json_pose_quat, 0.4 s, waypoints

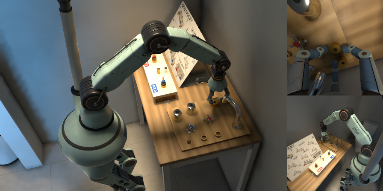R 552 -43 67, -1 0 -100, 85 52 -1, 46, tips 0 -31 146, 27 15 147, -27 15 147. Base. Camera 14 -988 1323, 12 65 -75, 96 -28 -9
{"arm": {"position": [0.552, -0.043, 0.067], "rotation": [0.005, -0.490, -0.872, 0.003], "gripper": 0.046, "thumb": [0.000, -0.031, 0.146], "index": [0.027, 0.015, 0.147], "middle": [-0.027, 0.015, 0.147]}, "base": [0.000, 0.000, 0.000]}

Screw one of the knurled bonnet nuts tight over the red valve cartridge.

{"arm": {"position": [0.551, -0.042, 0.033], "rotation": [0.002, -0.490, -0.872, 0.002], "gripper": 0.047, "thumb": [0.000, -0.032, 0.146], "middle": [-0.027, 0.016, 0.147]}}
